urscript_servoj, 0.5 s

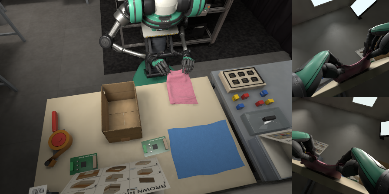R joints 22 49 -67 122 -95 -54 127, 447 -37 853, 85 43 -29, 33 0 95, 0, tips 15 39 125, 21 50 126, 6 48 125, -13 47 122, -27 49 110. L joints -22 -2 -11 123 145 -21 -144, 454 73 845, 88 -36 -33, -34 2 -94, 0, tips 15 -41 125, 22 -52 126, 2 -47 125, -13 -47 122, -27 -49 109. Torso joints 187. Base. Camera 1118 -308 1711, -50 9 -86, 17 99 0
servoj([0.3914, 0.8531, -1.1672, 2.1247, -1.6533, -0.9480, 2.2228]) # right
rq_move(255) # right
set_thumb([0.015, 0.039, 0.125]) # right
set_index([0.021, 0.050, 0.126]) # right
set_middle([0.006, 0.048, 0.125]) # right
set_ring([-0.013, 0.047, 0.122]) # right
set_little([-0.027, 0.049, 0.110]) # right
servoj([-0.3918, -0.0284, -0.1842, 2.1447, 2.5224, -0.3582, -2.5052]) # left
rq_move(255) # left
set_thumb([0.015, -0.041, 0.125]) # left
set_index([0.022, -0.052, 0.126]) # left
set_middle([0.002, -0.047, 0.125]) # left
set_ring([-0.013, -0.047, 0.122]) # left
set_little([-0.027, -0.049, 0.109]) # left
set_torso([0.187])
set_base([0.000, 0.000, 0.0000])

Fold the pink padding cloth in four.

servoj([0.2807, 0.8015, -1.0713, 2.0719, -1.6819, -0.8701, 2.2558]) # right
set_thumb([0.021, 0.080, 0.101]) # right
set_index([0.018, 0.027, 0.114]) # right
set_middle([0.005, 0.037, 0.119]) # right
servoj([-0.3920, -0.0285, -0.1780, 2.0896, 2.5215, -0.3458, -2.4921]) # left
rq_move(253) # left
set_thumb([0.021, -0.081, 0.101]) # left
set_index([0.018, -0.027, 0.114]) # left
set_middle([0.006, -0.037, 0.119]) # left
set_torso([0.238])
